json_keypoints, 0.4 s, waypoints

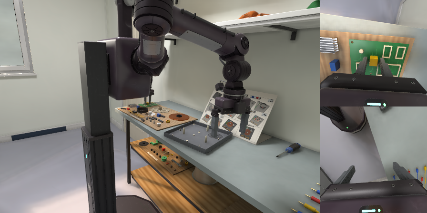R 201 -519 214, 0 -1 -100, 97 -25 0, 110. L 500 543 36, 0 0 -100, 100 5 0, 36. Base. Camera -338 -875 466, 55 79 -27, 83 -56 2
{"right": {"points": [200.5, -518.4, 333.5, 137.7, -502.8, 213.4, 263.6, -535.2, 213.7]}, "left": {"points": [500.3, 542.5, 156.4, 528.1, 544.1, 36.4, 472.5, 541.3, 36.4]}, "base": [0.0, 0.0, 0.000]}

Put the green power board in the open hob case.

{"right": {"points": [200.9, -518.2, 333.5, 138.3, -502.7, 213.2, 264.2, -535.1, 213.8]}, "left": {"points": [501.3, 542.8, 156.1, 519.5, 543.9, 36.1, 483.1, 542.0, 36.1]}, "base": [-0.2, -0.1, 0.000]}
